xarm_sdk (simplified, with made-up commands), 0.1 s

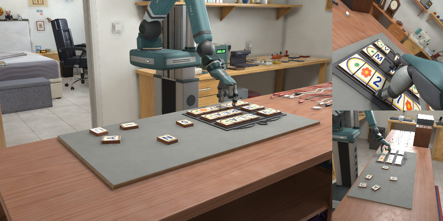R 29 510 49, -4 0 -100, 3 100 0, 41, tips 15 8 124, 15 85 125, 7 44 74. Base. Camera 1032 1435 384, -57 -77 -27, -80 60 -1
arm.set_servo_cartesian([29.3, 509.6, 49.0, -179.9, -2.5, 178.0])
arm.set_gripper_position(366)
arm.move_thumb(15.0, 8.0, 124.3)
arm.move_index(14.7, 85.2, 125.4)
arm.move_middle(6.6, 43.5, 74.4)
base.move(0.0, 0.0, 0.0)

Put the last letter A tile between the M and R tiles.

arm.set_servo_cartesian([73.0, 535.1, 58.1, -180.0, -1.3, 175.2])
arm.set_gripper_position(324)
arm.move_thumb(15.0, 10.6, 124.3)
arm.move_index(14.7, 82.2, 125.4)
arm.move_middle(6.6, 43.5, 74.6)
